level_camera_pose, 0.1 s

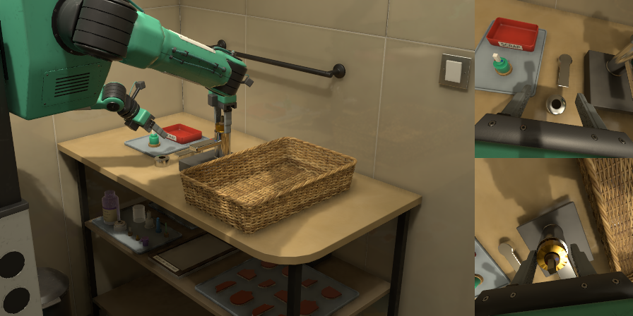R -47 623 1859, 1 100 -1, 48 -1 -88, 57. L -273 654 1902, 53 71 47, 67 -1 -74, 76. Base. Camera 771, 0 37 93, 100 0 0
R488656715501600499548499412057 L432664725553571547567499426076 B500500500

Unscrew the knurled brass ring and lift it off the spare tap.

R488656715500600499503499400057
